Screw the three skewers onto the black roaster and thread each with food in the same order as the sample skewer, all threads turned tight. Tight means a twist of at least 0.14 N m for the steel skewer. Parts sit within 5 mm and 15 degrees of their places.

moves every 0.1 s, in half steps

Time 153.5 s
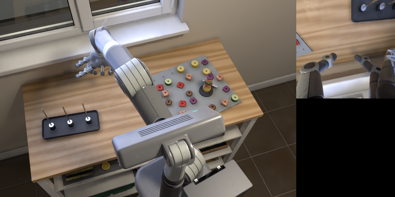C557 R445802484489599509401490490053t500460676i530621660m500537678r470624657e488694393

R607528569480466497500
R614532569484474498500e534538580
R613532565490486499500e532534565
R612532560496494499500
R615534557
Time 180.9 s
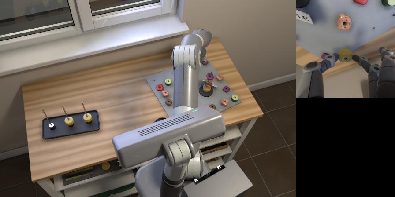C557 R560838534497595530403490523038t500468675i530603672m500530677r470603673e535719434

R399474468e431460471
R387472460i500496502r500496502
R383472457i500496502r500497501
R384474455
R384474453
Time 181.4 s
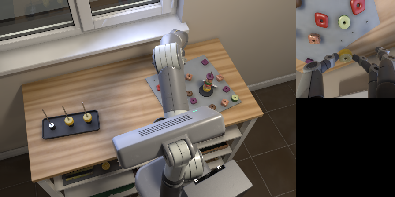C557 R529831523497595530403490523038t500468675i530595676m500530677r470595676e516707424

R384474453498498499500e432472452
R385474451e433476450
R385476449e438478447
R388476446e440480446
R389476444
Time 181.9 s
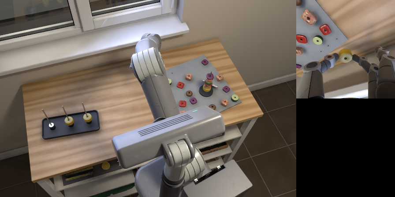C557 R497824510497595530403490522038t500468675i530595677m500530677r470595676e498699409

R389476444
R389476444
R389476442
R390476440e452496441
R391476438e453498439
